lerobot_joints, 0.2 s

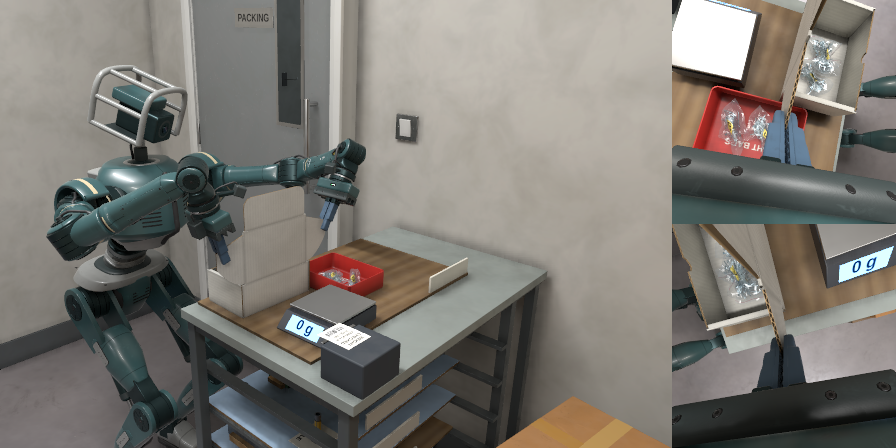R joints 98 38 -67 73 -80 105 -38, 543 -207 177, 7 29 -95, 98 -21 0, 2. L joints 98 18 -66 42 -73 101 -65, 599 106 176, -6 -54 -84, -99 12 0, 2. Torso joints 256. Base. Camera 1394 -1063 664, -51 79 -32, 84 55 2
{"right_j1.pos": 97.9, "right_j2.pos": 37.9, "right_j3.pos": -67.0, "right_j4.pos": 72.7, "right_j5.pos": -80.4, "right_j6.pos": 105.0, "right_j7.pos": -37.7, "right_grip.pos": 2, "left_j1.pos": 97.6, "left_j2.pos": 18.0, "left_j3.pos": -65.9, "left_j4.pos": 42.2, "left_j5.pos": -73.3, "left_j6.pos": 100.9, "left_j7.pos": -64.7, "left_grip.pos": 2, "t1.pos": 255.6, "forward.pos": 0.0, "left.pos": 0.0, "turn_left.pos": 0.0}

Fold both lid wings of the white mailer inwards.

{"right_j1.pos": 97.5, "right_j2.pos": 40.6, "right_j3.pos": -66.7, "right_j4.pos": 79.4, "right_j5.pos": -81.0, "right_j6.pos": 102.4, "right_j7.pos": -25.3, "right_grip.pos": 0, "left_j1.pos": 95.3, "left_j2.pos": 25.4, "left_j3.pos": -65.4, "left_j4.pos": 58.1, "left_j5.pos": -74.0, "left_j6.pos": 94.4, "left_j7.pos": -48.7, "left_grip.pos": 0, "t1.pos": 255.6, "forward.pos": 0.0, "left.pos": 0.0, "turn_left.pos": 0.0}
